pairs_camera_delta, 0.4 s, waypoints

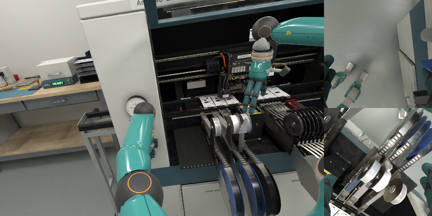R 338 -28 655, 13 87 48, -67 43 -60, 126, tips 0 -75 146, 12 74 147, -12 74 147. L -55 229 703, 1 91 41, 22 -40 89, 126, tips 0 77 145, 12 -74 147, -12 -74 147. Camera 574, -14 -87 -48

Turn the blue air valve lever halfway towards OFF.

R: position x=-6 y=+3 z=+24 rotation rx=+1.1 ry=+1.8 rz=+2.6 | L: position x=+3 y=+0 z=-2 rotation rx=-0.6 ry=-2.3 rz=-0.7 thumb thumb_x=+0 thumb_y=-4 thumb_z=+2
